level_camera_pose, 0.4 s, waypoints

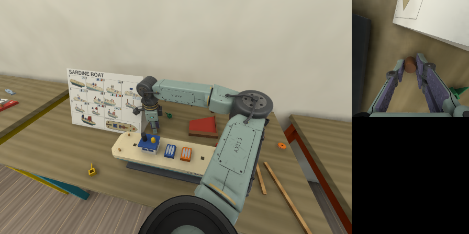R -110 506 437, 0 100 0, -11 0 99, 22. Base. Head 12 44. Camera 1334, 0 70 72, 100 0 0
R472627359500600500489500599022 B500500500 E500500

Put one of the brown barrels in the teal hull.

R471615357500600500487500599000
